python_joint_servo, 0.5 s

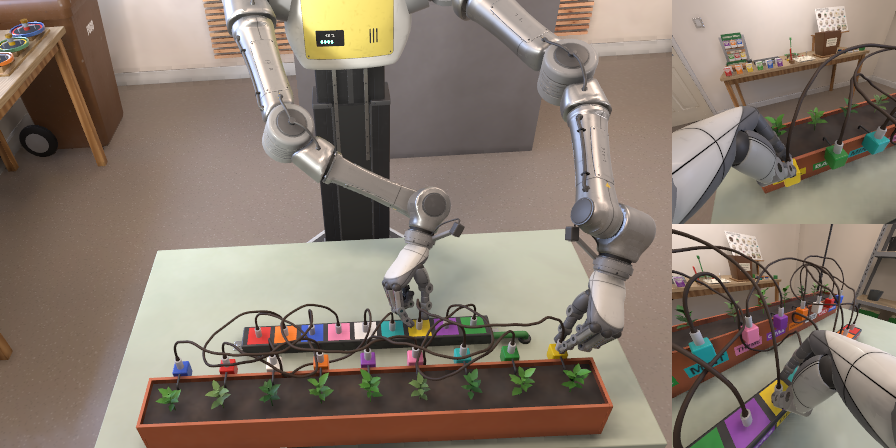R joints 61 -1 -92 58 20 -83 161, 699 109 61, 45 23 -86, 50 -87 3, 9, tips 16 33 134, 16 69 135, 6 47 80, -11 44 71. L joints 63 46 -77 44 124 -29 -4, 826 358 120, 1 -46 -89, -100 0 -1, 0, tips 16 -37 136, 17 -59 137, 7 -48 68, -11 -46 60. Torso joints 803. Base. Camera 1483 -14 995, -76 -3 -65, 1 100 -6
right.servo_j([1.070, -0.015, -1.607, 1.016, 0.353, -1.455, 2.818])
right.gripper.move(0.009)
right.move_thumb(0.016, 0.033, 0.134)
right.move_index(0.016, 0.069, 0.135)
right.move_middle(0.006, 0.047, 0.080)
right.move_ring(-0.011, 0.044, 0.071)
left.servo_j([1.104, 0.794, -1.350, 0.763, 2.163, -0.514, -0.066])
left.gripper.move(0.000)
left.move_thumb(0.016, -0.037, 0.136)
left.move_index(0.017, -0.059, 0.137)
left.move_middle(0.007, -0.048, 0.068)
left.move_ring(-0.011, -0.046, 0.060)
torso.move(0.803)
base.move(0.000, 0.000, 0.000)

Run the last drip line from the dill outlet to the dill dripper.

right.servo_j([1.075, -0.010, -1.599, 1.027, 0.356, -1.464, 2.811])
right.gripper.move(0.007)
right.move_index(0.017, 0.068, 0.135)
right.move_middle(0.007, 0.047, 0.080)
right.move_ring(-0.011, 0.043, 0.071)
left.servo_j([1.094, 0.774, -1.334, 0.732, 2.162, -0.523, -0.089])
left.move_thumb(0.021, -0.076, 0.118)
left.move_index(0.025, -0.021, 0.117)
